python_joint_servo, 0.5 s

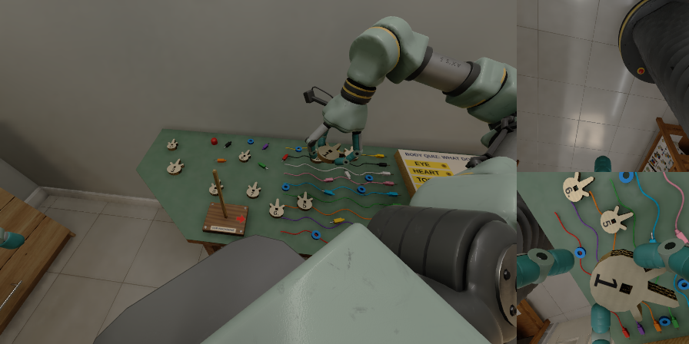R joints 130 92 -115 129 -111 115 -78, 300 -390 223, 2 21 -98, -17 -96 -21, 56, tips 0 -34 139, 33 16 140, -33 17 141. L joints 124 54 -94 126 -101 120 -58, 348 239 340, 0 0 -100, 0 -100 0, 142, tips 0 82 147, 71 -41 147, -71 -41 147. Torso joints 329. Base. Head -34 50. Camera 87 -44 598, 53 -36 -77, -56 -83 0
right.servo_j([2.273, 1.602, -2.015, 2.252, -1.936, 1.999, -1.370])
right.gripper.move(0.056)
right.move_thumb(0.000, -0.034, 0.139)
right.move_index(0.033, 0.016, 0.140)
right.move_middle(-0.033, 0.017, 0.141)
left.servo_j([2.172, 0.941, -1.643, 2.191, -1.760, 2.099, -1.015])
left.gripper.move(0.142)
left.move_thumb(0.000, 0.082, 0.147)
left.move_index(0.071, -0.041, 0.147)
left.move_middle(-0.071, -0.041, 0.147)
torso.move(0.329)
base.move(0.000, 0.000, 0.000)
head.move(-0.599, 0.877)

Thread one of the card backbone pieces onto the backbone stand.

right.servo_j([2.227, 1.200, -1.898, 2.316, -1.745, 1.703, -0.415])
right.gripper.move(0.041)
right.move_index(0.027, 0.016, 0.139)
right.move_middle(-0.027, 0.016, 0.139)
left.servo_j([2.174, 0.942, -1.642, 2.192, -1.759, 2.101, -1.015])
